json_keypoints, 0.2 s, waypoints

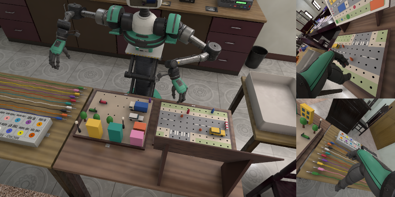R 459 -422 1024, 1 0 -100, 98 -17 1, 96, tips 15 -12 123, 21 106 124, 4 106 125, -13 107 122, -28 104 102. L 488 312 918, 0 1 -100, -63 -77 -1, 25, tips 15 -26 124, 23 -67 125, 6 -67 125, -10 -40 66, -22 -39 59. Base. Camera 1331 264 1790, -67 -10 -73, -21 98 5
{"right": {"points": [458.4, -422.0, 1143.7, 402.4, -412.3, 1023.2, 516.6, -432.5, 1024.3], "thumb": [15.0, -12.1, 123.1], "index": [21.1, 105.7, 124.2], "middle": [4.0, 106.4, 125.3], "ring": [-12.5, 106.7, 121.6], "little": [-28.1, 104.4, 102.2]}, "left": {"points": [487.1, 311.4, 1037.6, 473.2, 294.5, 917.5, 501.9, 329.7, 917.8], "thumb": [14.8, -26.4, 124.5], "index": [23.4, -66.7, 125.0], "middle": [6.4, -66.9, 125.0], "ring": [-9.5, -40.5, 65.6], "little": [-21.6, -39.3, 59.5]}, "base": [0.0, 0.0, 0.000]}

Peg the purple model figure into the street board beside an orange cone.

{"right": {"points": [459.0, -421.7, 1143.6, 402.9, -412.0, 1023.1, 517.2, -432.2, 1024.1], "thumb": [14.9, -12.0, 123.1], "index": [21.1, 105.6, 124.3], "ring": [-12.6, 106.7, 121.6], "little": [-28.2, 104.3, 102.2]}, "left": {"points": [484.2, 279.6, 1038.1, 467.3, 265.3, 918.0, 501.2, 295.1, 918.2], "thumb": [14.7, -27.1, 124.3], "index": [23.4, -66.8, 125.0], "middle": [6.4, -66.9, 125.1], "little": [-21.0, -38.8, 58.9]}, "base": [0.1, 0.1, 0.000]}
